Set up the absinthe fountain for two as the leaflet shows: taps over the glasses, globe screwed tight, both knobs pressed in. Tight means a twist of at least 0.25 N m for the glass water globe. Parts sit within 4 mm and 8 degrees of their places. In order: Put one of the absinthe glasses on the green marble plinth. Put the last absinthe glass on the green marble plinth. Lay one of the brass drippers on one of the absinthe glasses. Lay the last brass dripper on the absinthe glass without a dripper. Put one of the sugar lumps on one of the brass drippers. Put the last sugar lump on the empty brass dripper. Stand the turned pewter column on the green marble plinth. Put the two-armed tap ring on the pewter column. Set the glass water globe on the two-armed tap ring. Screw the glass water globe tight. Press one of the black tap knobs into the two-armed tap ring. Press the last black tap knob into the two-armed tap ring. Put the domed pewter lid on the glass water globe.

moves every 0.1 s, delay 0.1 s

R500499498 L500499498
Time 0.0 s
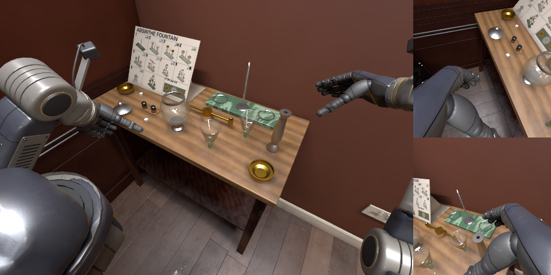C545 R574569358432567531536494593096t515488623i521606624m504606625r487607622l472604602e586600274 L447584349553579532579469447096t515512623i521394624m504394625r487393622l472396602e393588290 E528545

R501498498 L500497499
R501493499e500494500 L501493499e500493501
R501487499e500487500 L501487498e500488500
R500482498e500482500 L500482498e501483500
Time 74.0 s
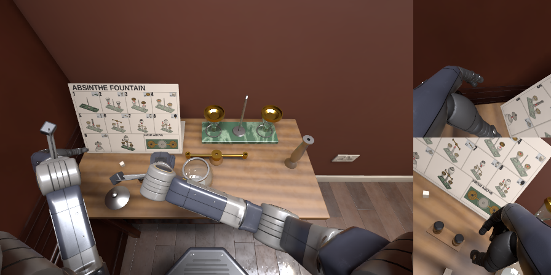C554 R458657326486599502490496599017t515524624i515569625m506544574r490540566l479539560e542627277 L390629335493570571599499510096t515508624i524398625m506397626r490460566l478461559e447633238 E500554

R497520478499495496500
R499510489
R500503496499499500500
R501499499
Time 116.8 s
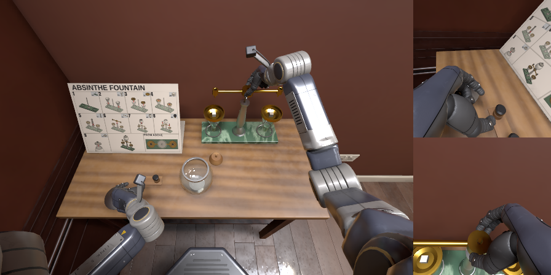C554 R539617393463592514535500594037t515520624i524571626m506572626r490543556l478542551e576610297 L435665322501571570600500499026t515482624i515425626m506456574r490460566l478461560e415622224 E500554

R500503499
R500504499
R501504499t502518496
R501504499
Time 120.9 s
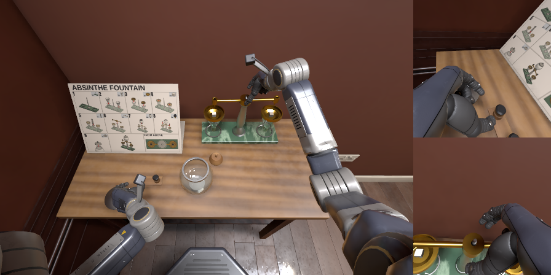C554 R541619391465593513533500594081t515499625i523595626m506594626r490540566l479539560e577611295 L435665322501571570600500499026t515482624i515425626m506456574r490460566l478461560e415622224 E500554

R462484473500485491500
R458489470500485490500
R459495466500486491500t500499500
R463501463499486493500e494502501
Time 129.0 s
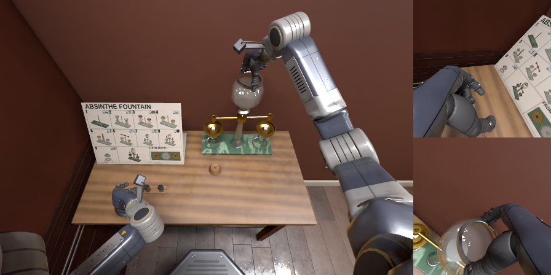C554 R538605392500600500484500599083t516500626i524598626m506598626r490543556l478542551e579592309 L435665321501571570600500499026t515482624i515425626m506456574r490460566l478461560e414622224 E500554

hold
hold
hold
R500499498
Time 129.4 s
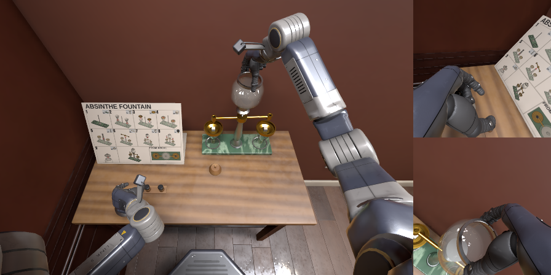C554 R538605393500600500484500599083t516500626i524598626m506598626r490543556l478542551e579593309 L435665321501571570600500499026t515482624i515425626m506456574r490460566l478461560e414622225 E500554

R500500498500500499500t500517501m500489501
R500501497500500498500
R499502497500500497500
R499503497
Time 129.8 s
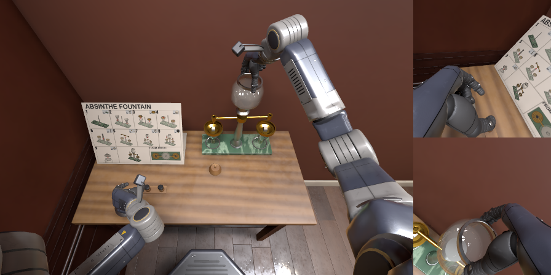C554 R538607392502600500484500599083t515500626i524598626m506598626r490543556l478542551e579593308 L435665321501571570600500499026t515482624i515425626m506456574r490460566l478461560e414622225 E500554

R500503497500500498500
R500502498
R500502498
R500503498
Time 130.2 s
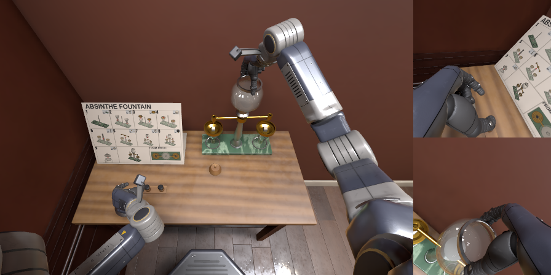C554 R538609392504600500484501599083t515500626i524598626m506598626r490543556l478542551e578594308 L435665321501571570600500499026t515482624i515425626m506456574r490460566l478461560e414622225 E500554

R500503498
R500502498
R500502499500500500500
R500501499
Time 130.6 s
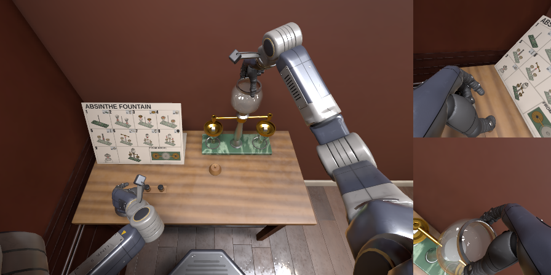C554 R538611392504600500484501599083t516500626i524598626m506598626r490543556l478542551e578595307 L435665321501571570600500499026t515482624i515425626m506456574r490460566l478461560e414622225 E500554

R500498498
hold
hold
hold
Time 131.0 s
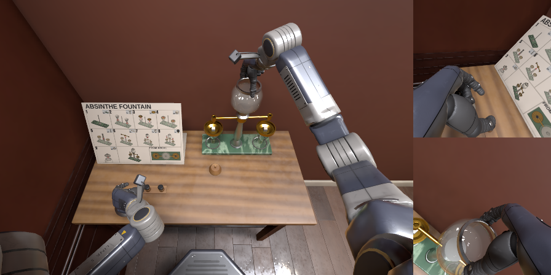C554 R538611392504600499484501599083t515500626i524598626m506598626r490543556l478542551e578595308 L435665322501571570600500499026t515482624i515425626m506456574r490460566l478461560e414622225 E500554

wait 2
R500498499501518500500
R500498499501537500500
R500498499502543499500
R500498499502543499500
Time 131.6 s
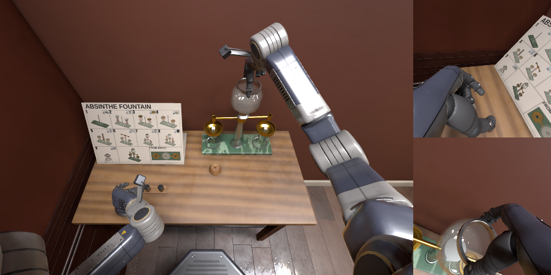C554 R538611392504600499519501598083t516500626i524598626m506598626r490543556l478542551e574595309 L435665321501571570600500499026t515482624i515425626m506456574r490460566l478461560e414622225 E500554

R500498499502543499500
R500498498503543499500e468482514
R501498498503543499500
R501498498503542499500
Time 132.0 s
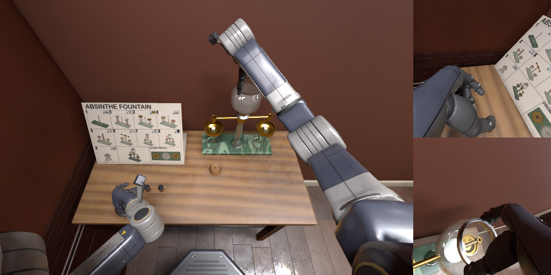C554 R538611392504600499576498565083t516500626i524598626m507599627r490543556l478542551e562590315 L435665321501571570600500499026t515482624i515425626m506456574r490460566l478461560e414622224 E500554

R501498497502538499500
R501498498502533498500
R501498497502527498500
R501498496501515499500
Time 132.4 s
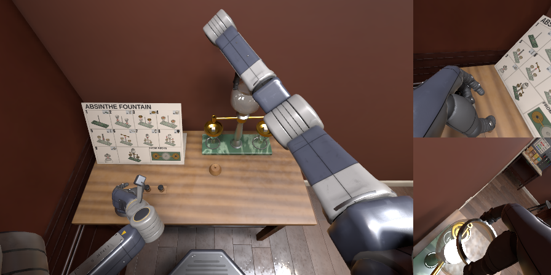C554 R538611392504600499599497516083t516500626i524598626m507598627r490543556l478542551e546578319 L435665321501571570600500499026t515482624i515425626m506456574r490460566l478461560e414622224 E500554

Rt498516501i498493502m500489499
hold
hold
R501498497500500500500
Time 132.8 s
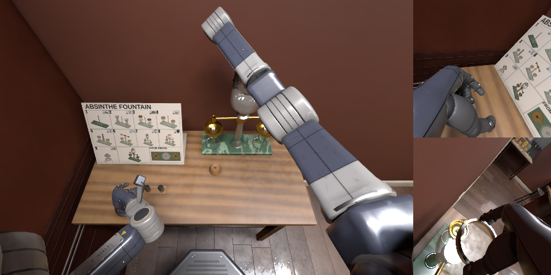C554 R538611392503600499600497507084t517500626i524598627m507598626r490543556l478542551e541574319 L435665321501571570600500499026t515482624i515425626m506456574r490460566l478461560e414622224 E500554

hold
hold
hold
R500500496500499499500t498512501i499495501m500492500
R500501496500497499500t499504500i500498500m500497500
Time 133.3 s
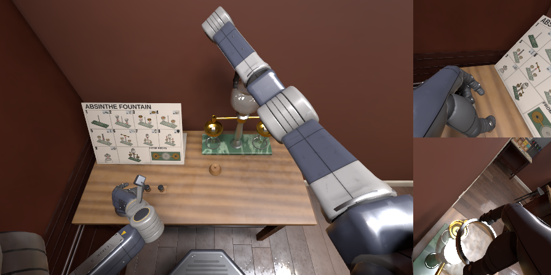C554 R539611392503600499600497507084t516500626i524598627m507598626r490543556l478542551e541573319 L435665321501571570600500499026t515482624i515425626m506456574r490460566l478461560e414622224 E500554

R501502496500491501500t500499500i500501500m500501500
R502503495500483503500t500498500i500502500m500502500
R502503495499471503500t499498500m500504500
R501502497499460501500
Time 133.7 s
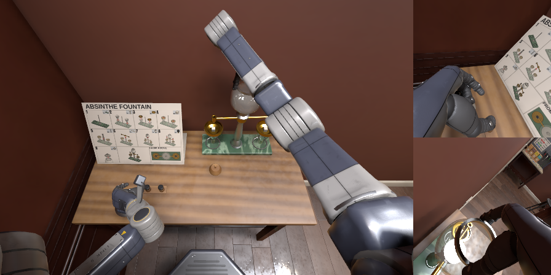C554 R539611392502600501597498525088t517497625i524600626m507600626r490543556l478542551e547580319 L435665321501571570600500499026t515482624i515425626m506456574r490460566l478461560e415622225 E500554

R501501499499453500500
R501501499499448500500e542524484
R500501499499446501500
R500500498499446501500i500498500
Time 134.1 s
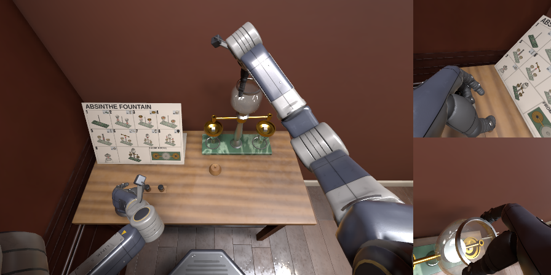C554 R539612392502600500554499584091t517496625i524601626m507602626r490543556l478542551e564593313 L435666322501571570600500499026t515482624i515425626m506456574r490460566l478461560e414622225 E500554

R500499498500447501500i500498501
R500499498500447501500i500498501e525502490
R500499498499446500500i500497501
R500499499499446500500
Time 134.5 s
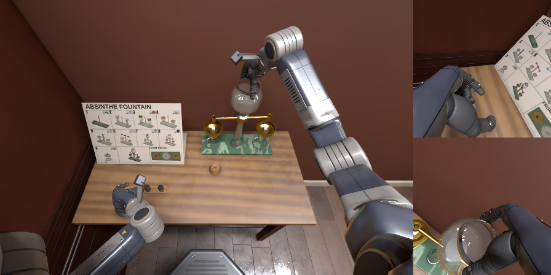C554 R539612392502600500476501597091t517496625i524602626m507602626r490543556l478542551e577597307 L435666322501571570600500499026t515482624i515425626m506456574r490460566l478461560e414622225 E500554

R499500499499446501500i500496501
R501500498499446501500t499499500i500501500m500502499r500499502l500499502
R501500498499451501500t498498499i500504499m500494499r500497510l501497509
R500500498499460501500m500490499
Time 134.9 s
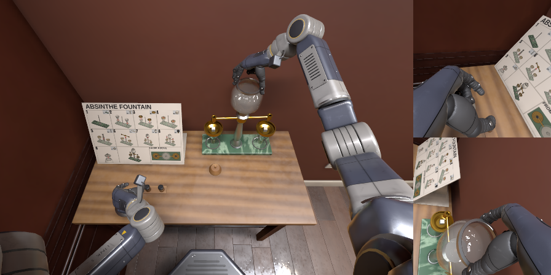C554 R539612392502600500413502549092t516494625i524600626m507603626r490542557l478541552e579589311 L435666322501571571600500499026t515482624i515425626m506456574r490460566l478461560e414622225 E500554

R500499498500483501500t499498500i500503499m500489500
R500498498500514501500t500504501i500499500m500501500
R501499497500536500500t500510502i500496501m499500500r500501498l500500498
R502499497501548500500t501516502i500494501m499497500r500500497l501500497e517531480
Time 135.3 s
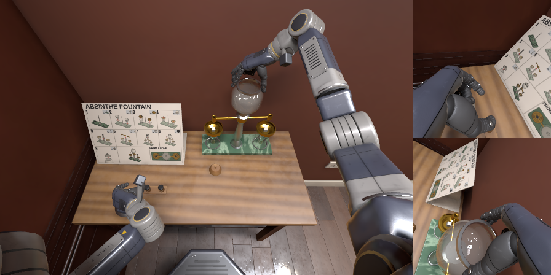C554 R539612392501600500410501543089t515494625i523600626m507597625r490540566l479539559e576584314 L435666321501571570600500499026t515482624i515425626m506456574r490460566l478461560e415622224 E500554

R501499498501552500500t501513502m500493500
R501500499501553500500i499494501m500491500r500500497l501501497
R501500499500554500500r500500497
R501500498500554500500l500500498
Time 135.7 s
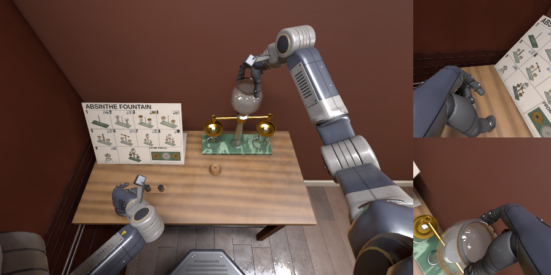C554 R539612392501600500466500594086t515498625i524600626m507598625r490540562l479540556e580595306 L435666321501571570600500499026t515482624i515425626m506456574r490460566l478461560e414622225 E500554

R501500497501554500500m500492500r500501497l500500498
R502499497500554499500
R502499497500554499500i499495501r500501497l500501498e467483519
R501500497500554499500
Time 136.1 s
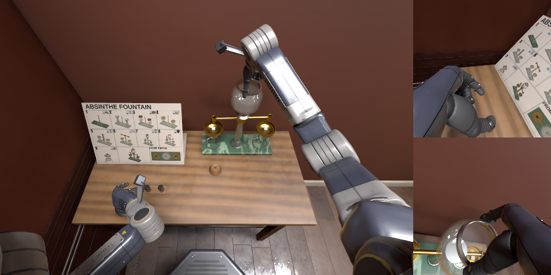C554 R539612392500600500546500589086t516497625i524599626m507597625r490541559l479540553e571595310 L435666321501571570600500499026t515482624i515425626m506456574r490460566l478461560e414622224 E500554

R501500496500551499500
R500499495500547499500t497512501m500493500r500501499l500501499
R500499495500542499500t498508501i499497501m500495500
R500499495499532499500t499502500i500499500m500499500r499500500
